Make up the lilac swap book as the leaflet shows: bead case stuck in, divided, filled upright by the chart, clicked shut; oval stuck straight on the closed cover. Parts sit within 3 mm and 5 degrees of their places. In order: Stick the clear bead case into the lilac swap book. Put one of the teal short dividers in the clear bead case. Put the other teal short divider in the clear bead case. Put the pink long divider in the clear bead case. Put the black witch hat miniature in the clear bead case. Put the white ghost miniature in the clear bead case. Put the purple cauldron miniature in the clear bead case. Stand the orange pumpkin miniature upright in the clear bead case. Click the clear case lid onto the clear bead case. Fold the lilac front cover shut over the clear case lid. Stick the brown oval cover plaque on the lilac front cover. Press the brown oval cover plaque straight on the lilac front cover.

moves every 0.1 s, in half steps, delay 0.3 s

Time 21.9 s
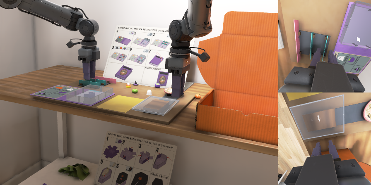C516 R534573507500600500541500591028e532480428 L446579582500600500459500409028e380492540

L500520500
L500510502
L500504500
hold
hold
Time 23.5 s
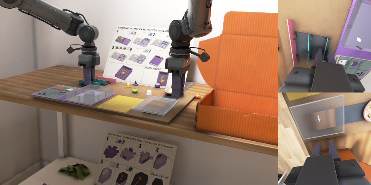C516 R534573507500600500541500591028e532480428 L446585582500600500459500409004e380492543

hold
L498474500
L499452494
L503456467
L508470438
L512482409
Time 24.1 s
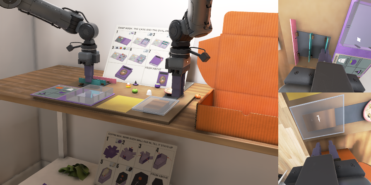C516 R534573507500600500541500591028e532480428 L446579581500600500459500409001e379492540

L511492395
L510498389
L511498391
L511500403
L509506419
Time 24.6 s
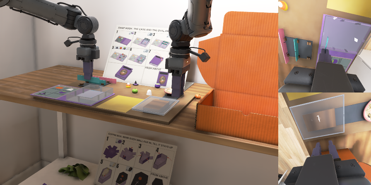C516 R534573507500600500541500591028e532480428 L449575553500600500459500409001e372490531

L505514444
L502518463
L501512484
hold
hold
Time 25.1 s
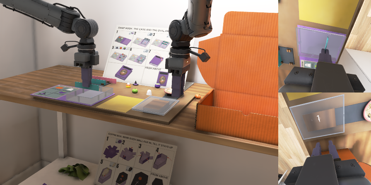C516 R534573507500600500541500591028e532480428 L451577537499600500459500409001e369489535

L500500500
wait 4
L500502500
L502506498
L502510500
L502510500
L500510500
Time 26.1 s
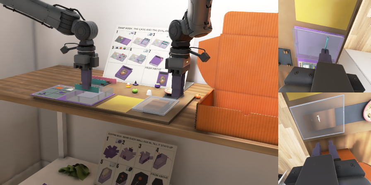C516 R534573507500600500541500591028e532480428 L451578536500600500459500409001e369489535

L500510500
L500512500
L500510500
L500510500
L500510500
